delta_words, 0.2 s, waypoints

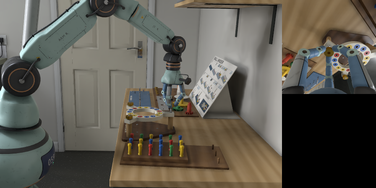R 137 356 1221, 0 100 0, -99 0 -13, 22, tips 0 -18 146, 16 9 147, -17 10 146. Base. Camera 485, 0 25 97, 100 -2 0

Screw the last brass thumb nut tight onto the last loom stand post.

R right 1 down 3 away 1 close 15t500507497i489495495m513494494 B500500500
